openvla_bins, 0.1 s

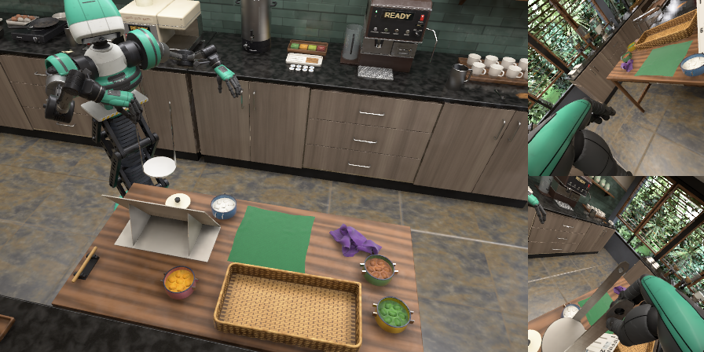R -459 -208 1319, 21 67 71, 94 -34 4, 0, tips 15 39 124, 22 51 125, 4 52 125, -13 47 121, -28 49 109. L -187 -423 1898, 13 81 58, -71 -33 62, 96, tips 15 12 123, 21 -106 124, 4 -106 125, -13 -107 122, -28 -104 102. Base. Camera 2103, 1 -74 -67

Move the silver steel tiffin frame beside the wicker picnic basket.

128 128 128 128 128 128 0 128 128 128 128 128 128 128 128 128 128 128 128 128 128 128 128 128 128 128 128 128 255 128 128 128 128 128 128 128 128 128 128 128 128 128 128 128 132 149 127
